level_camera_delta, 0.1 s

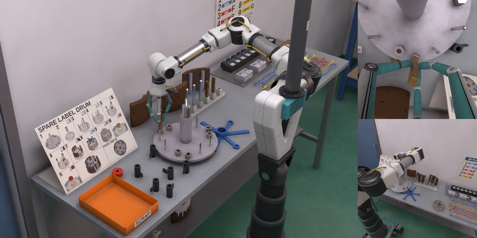R -82 1350 1986, -1 100 -1, -84 -2 -55, 10, tips 0 -20 199, 6 4 200, -6 4 199. Base. Camera 1463, 0 56 83, 100 -1 0

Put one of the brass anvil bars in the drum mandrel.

R500472499500500500515t500492500i511506500m489506500 B500500500
